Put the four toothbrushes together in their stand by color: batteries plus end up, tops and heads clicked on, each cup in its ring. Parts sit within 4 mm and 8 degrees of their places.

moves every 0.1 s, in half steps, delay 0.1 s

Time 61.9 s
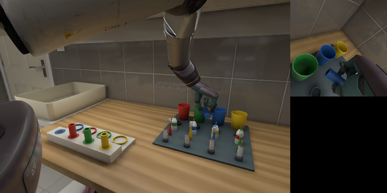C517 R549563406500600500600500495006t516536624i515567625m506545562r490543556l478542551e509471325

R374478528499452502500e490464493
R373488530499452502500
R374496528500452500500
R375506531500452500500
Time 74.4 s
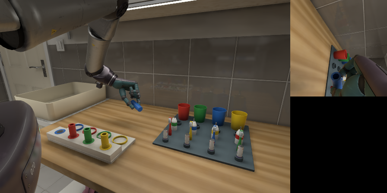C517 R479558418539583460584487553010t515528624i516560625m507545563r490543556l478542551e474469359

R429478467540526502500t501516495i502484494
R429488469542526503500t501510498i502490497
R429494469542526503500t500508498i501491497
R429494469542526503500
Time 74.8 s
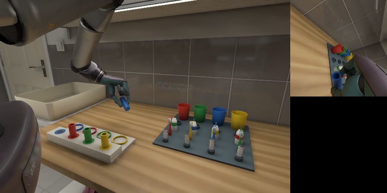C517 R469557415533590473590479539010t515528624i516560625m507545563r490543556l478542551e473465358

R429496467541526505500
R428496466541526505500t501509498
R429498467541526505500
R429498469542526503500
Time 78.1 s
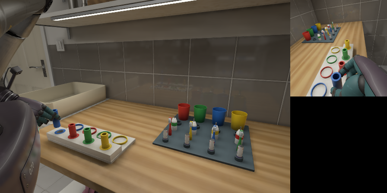C517 R409562393537571560584501446010t515527624i516560625m507545563r490543556l478542551e425465365

R502504501497500497500
R503510503493500495500
R504520506492500494500
R506524507491500496500
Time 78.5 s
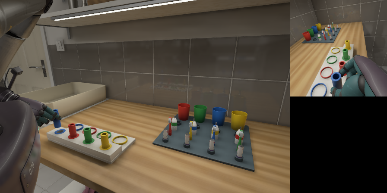C517 R409563394539572558584498446010t515527624i516560625m507545563r490543556l478542551e424467366

R505526504493500497500
R504524502
R503526499
R501528498
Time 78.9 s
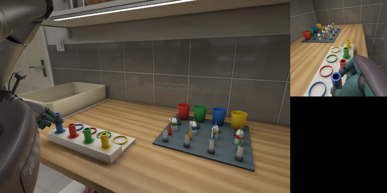C517 R410567395540573555584495446010t515527624i516560625m507545563r490543556l478542551e423470367

R501528498
R499530497
R501522498
hold
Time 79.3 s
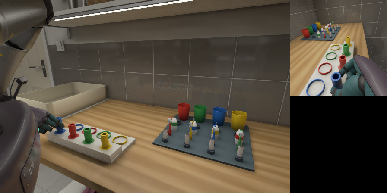C517 R410572395540573555584494446010t515527624i516560625m507545563r490543556l478542551e422474368

hold
hold
hold
Rt501505499i501496499
Rt501500500i500499500
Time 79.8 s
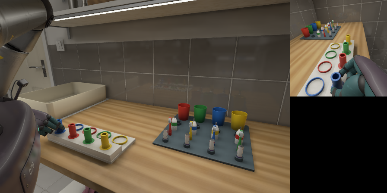C517 R410573395540573555584495446010t515527624i516560625m507545563r490543556l478542551e422474368

Rt500498500i500502500
Rt500496500i500504500
Rt500490500i500513500m500500502r500499502l500499501
Rt500489500i500516500m500500504r500497503l501498505
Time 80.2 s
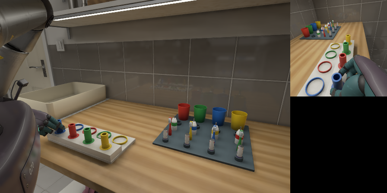C517 R410573395540573555584495446018t515523624i516565626m507545563r490543556l478541551e422474368

Rt500494500i500511500m500500506r500498506l501499504
Rm499500506r500499504l501498504
Rt500501500m499500506l501499504
Rm500499505r500501504l500499504
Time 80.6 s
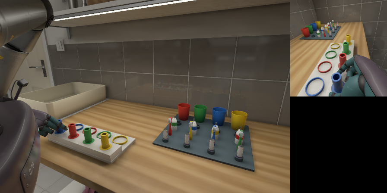C517 R410573395540573555584495446029t515516624i516576626m506545571r490540561l479539556e422474368

Rl500501503
Rm500499502r500500502l500500502
R499494497r500500502
R499484497r500499501
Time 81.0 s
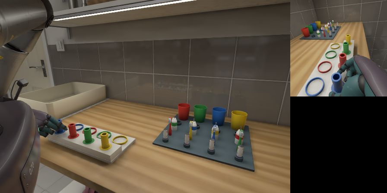C517 R410573395540573555584494446028t515517624i516576626m506543574r490541565l478539560e422474368

R501470498r500499501
R501458498
R501448498
R501440498
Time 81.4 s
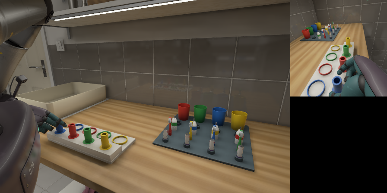C517 R410568395540573555584495447028t515517624i516576626m506543574r490540566l478539560e424470367

R501446498
R501464498
hold
hold
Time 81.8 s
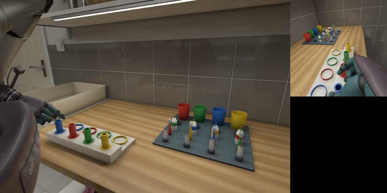C517 R410561395540573555584495446028t515517624i516576626m506543574r490540566l478539560e425465366

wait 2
R501498498t500499500i500502500m500500501
Rt500493501i501509501m500501511
Rt500483501i504519501m499511532
Rt500476499i505524499m499540546
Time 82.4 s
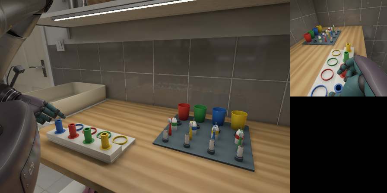C517 R410561395540573555584495446035t515513625i516582626m506543581r490540566l478539560e425465365

Rt500478498i506519498m501559538
Ri505511498m501547519
Rm501528503
hold
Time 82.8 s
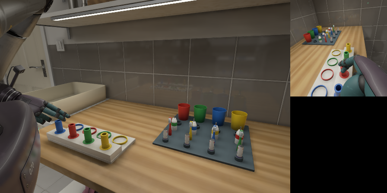C517 R410561395540573555584495446096t515489623i523605625m506599626r490540566l478539560e425465365

hold
hold
R511490496497498501500t500514501i500487501m500491499
R526482496495496502500t500516501i500484501m500489499
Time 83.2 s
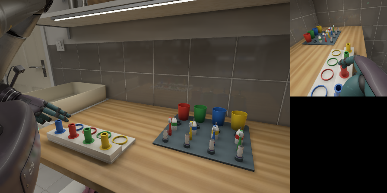C517 R410560395539574555585494447089t515495624i524598625m506601625r490540566l478539560e425465365

R551474494490492502500t500514501i500486501m500489500
R578474492485488504500t500512500i500488500m500487500
R605478489480484506500t500514500i500488500m500487500
R624482486476482509500t500513500i500489500m500488500
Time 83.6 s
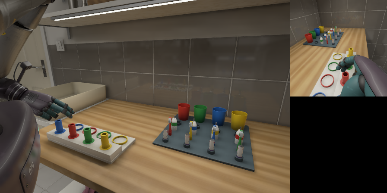C517 R420557394535578552588493452060t515510625i524583626m506587625r490540566l478539560e435458363

R635488485474480508500t500511500i500489500m500488500
R639492487474480508500t500502500i500495500m500489500
R642494486473480508500t500502500i500496500m500495500
R642496486472478510500t500499500m500501500
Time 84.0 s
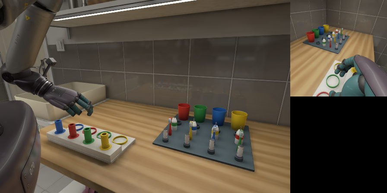C517 R442556392525586543593491464041t515518625i524574626m506574625r490540566l478539560e454448355

R642496486472478510500t501514497i499491498m500495498r500500499l501501499
R640496485472478510500t500503500i500499500m500498500r500500501l501500500
R640496485472478510500t501517496i499492498m500491498r500501499l500500499
R639496487472478510500t499495501i501504501m500501501r500500501l500500501
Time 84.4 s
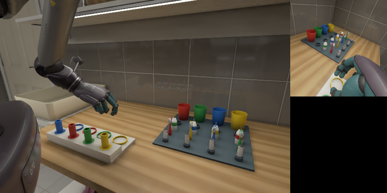C517 R464556390515594531597492477028t516526623i523569625m506571624r490540566l479539559e469441343

R642496486473478508500
R641496487473478508500
R639496487473478508500i500502500e563490431
R639496487474478508500
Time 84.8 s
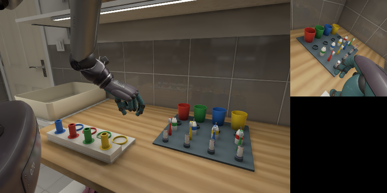C517 R487556388508598518599494490036t515521624i524572626m506572625r490540566l479539560e480437332

R633498486474480508500
R621502488476482509500
R601506489480484506500
R578512491485488504500
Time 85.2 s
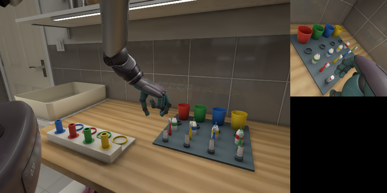C517 R506557386501600504600499501036t515521624i524572625m506572625r490540566l479539560e488438324

R549520493490492502500
R524526495
R508522497
hold
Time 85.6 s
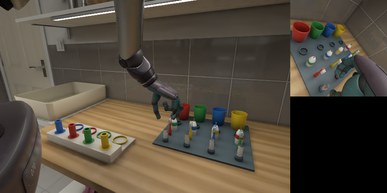C517 R513560385500600500600500504036t515521624i524572625m506572625r490540566l479539560e491441324

hold
hold
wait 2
R501512498
R501528498
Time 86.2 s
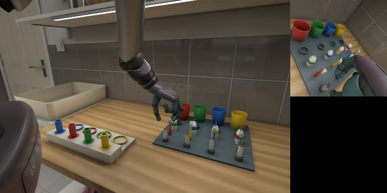C517 R513561385500600500600500504036t515521624i524572625m506572625r490540566l479539560e491442324

R500550500
R500564500
R498562499
R499550497
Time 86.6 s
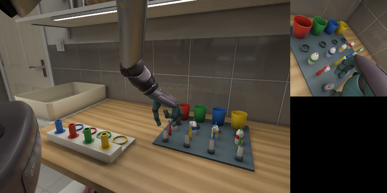C517 R513569385500600500600500504036t515521624i524572625m506572625r490540566l479539560e494448329

R499530497
hold
R499506497
hold
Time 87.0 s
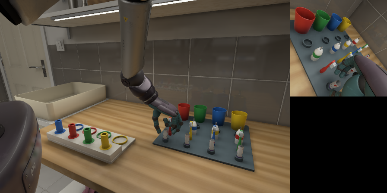C517 R513574385500600500600500504036t515521624i524572625m506572625r490540566l479539560e494451331

hold
hold
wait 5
Rt502514501i497488501m498486501
Rt502514500i498489501m498487501
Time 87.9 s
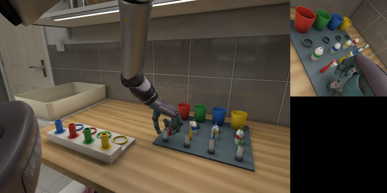C517 R513574385500600500600500504032t515523625i523570626m505570626r490540566l479539560e494451331

Ri498489501m499486500
Ri499491499
R499498497m500496499
Rt500502500m500496499
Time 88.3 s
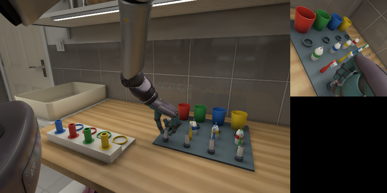C517 R513574385500600500600500504008t517534625i521557626m504557626r490540566l479539560e494451331

Rt499503500i500497499m500496498
Rt499505499i500496498m500495498
Rt499507498i500496498m500495497
Rt499508497i500496498
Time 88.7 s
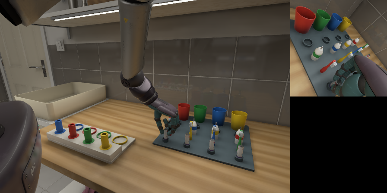C517 R513574385500600500600500504006t516534625i521555625m504555625r490540566l479539560e494451331

Rt499509497i500497499m500496498
hold
hold
R499484497
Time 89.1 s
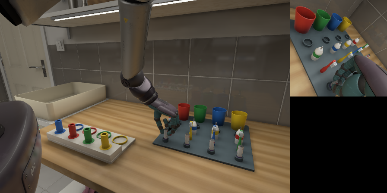C517 R513574385500600500600500504006t516534624i521555625m503555625r490540566l479539560e494451331

R497466497
R493444497
R484428497
R461412500
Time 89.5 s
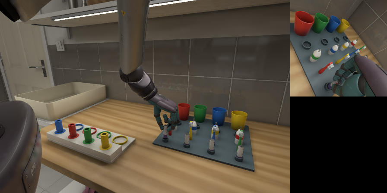C517 R512567385500600500600500504006t516535624i521555625m503555625r490540566l479539560e492446328

R435404504
R407408507
R389416508
R376430509
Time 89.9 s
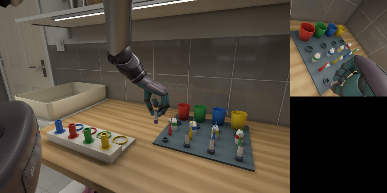C517 R499553387500600500600500504006t516535624i521555625m503555625r490540566l479539560e484436324

R367442509
R362456512499498502500
R358466510
R358478510
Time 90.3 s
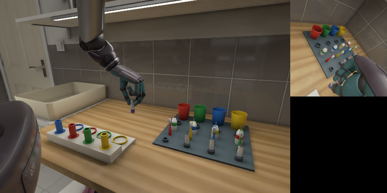C517 R478545389500600500600500505006t516535624i521555625m503555625r490540566l479539560e476431327

R355486511
R355492511
R354496510
R354496510
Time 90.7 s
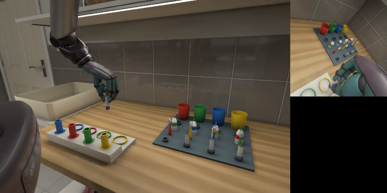C517 R455543391500600500600500505006t516535624i521555625m503555625r490540566l479539560e467433335

R354498510
R354500510
R354502510
R360506511
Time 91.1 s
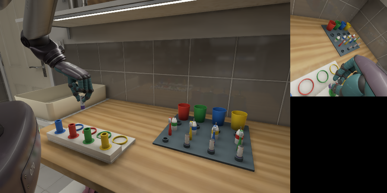C517 R431543393500600500600500505006t516535624i521555625m503555625r490540566l479539560e457437345

R370512508
R392518507
R417524505
R451530503
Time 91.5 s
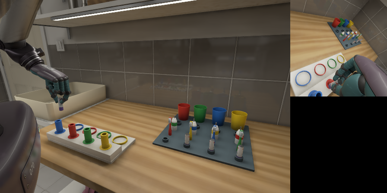C517 R412546395500600500600500505006t516535624i521555625m503555625r490540566l479539560e446444353

R476534500
R492526499
hold
hold
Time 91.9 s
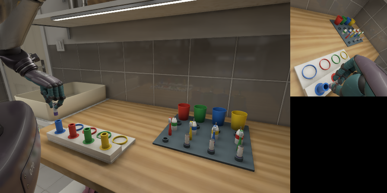C517 R409550395500600500600500505006t516535624i521555625m503555625r490540566l479539560e444447356

hold
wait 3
R498508499502500496500
R498518499505500493500
R497526501
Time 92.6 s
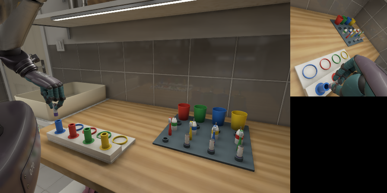C517 R409551395501600500600499505006t516535624i521555625m503555625r490540566l479539560e443448357

R500528500504500495500
R500526500
R501524498
R499516497
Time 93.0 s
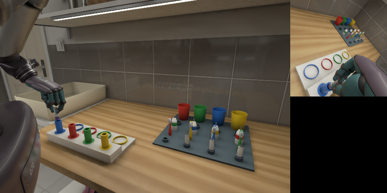C517 R409556396503600502600497505006t516535624i521555625m503555625r490540566l479539560e441451359

R499508497
hold
hold
hold
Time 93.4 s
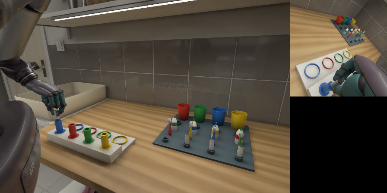C517 R409558396503600502600497505006t516535624i521555625m503555625r490540566l479539560e441451359

R501512498
R501526498
R501536498
R499538497
R499528497
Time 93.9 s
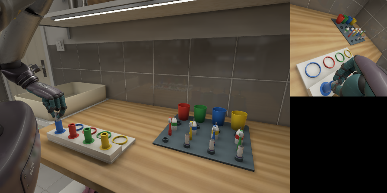C517 R409562396503600502600497505006t516535624i521555625m503555625r490540566l479539560e440455361

hold
Rt498501500i500501501m501501501
Rt498502500i499502502m501502502
Rt498504500i499503502m502503503
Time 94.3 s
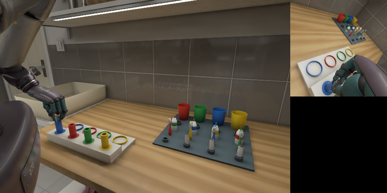C517 R409563396504600503600496505006t516533625i521554625m504555625r490540566l479539560e440455362

Rt499506499i499505502
Rt499508498m501503503
Rt499507498i500501500m500502503
Rt500502500i500499500m500500501
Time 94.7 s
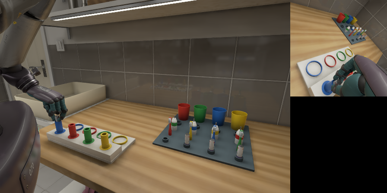C517 R409563396504600502600496505008t515534625i520559627m505556625r490540566l479539560e439455362

R501506498t500498500m500501499
R501494498t500496500i500502500m500503500
R503476497t499494499i499505499m499506500
R511450496t499484499i500519498m500519501
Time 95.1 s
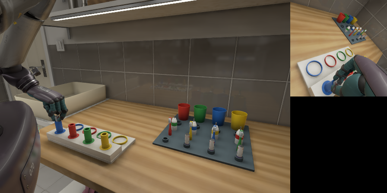C517 R409563396503600502600496505014t515530625i520560627m505559625r490540566l479539560e440455361

R520428494t500489499i502515498m501515500
R537428490t500494499i503509499m502509500
R555438489i503501500
R574460485t500501500
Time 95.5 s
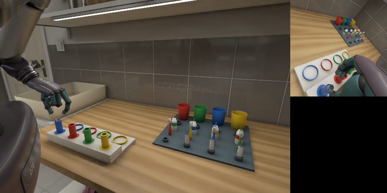C517 R413553395503600503600497505038t515520624i522574625m506573625r490540566l479539560e445447356

R593478482497502501500
R610492478
R623496478
R633498475
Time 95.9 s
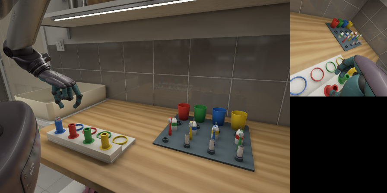C517 R430550392503600501600497504037t515521624i523573625m506572625r490540566l479539560e455441349

R636498474
R638498473500500500500
R638500473
R638500473499500502500
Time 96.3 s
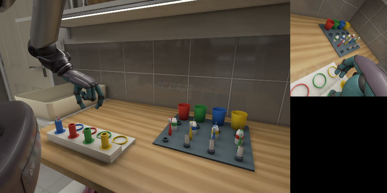C517 R453550389502600501600498504037t515521624i523573625m506572625r490540566l479539560e466435339

R636498474
R636498474
R638498475
R638498473500500500500
